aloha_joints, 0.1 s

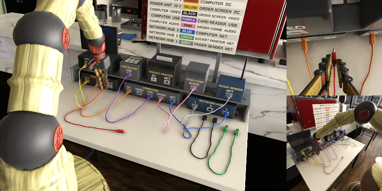R joints -44 41 21 69 -7 40 28, 590 507 66, 17 6 -98, 34 -94 0, 11. Torso joints 171. Base. Camera -83 -434 682, 62 60 -51, 71 -70 3
[-0.763, 0.711, 0.359, 1.211, -0.116, 0.693, 0.496, 0.08, 0.171, 0.000, 0.000, 0.000]

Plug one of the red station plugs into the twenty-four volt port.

[-0.758, 0.744, 0.346, 1.174, -0.102, 0.694, 0.428, 0.00, 0.171, 0.000, 0.000, 0.000]
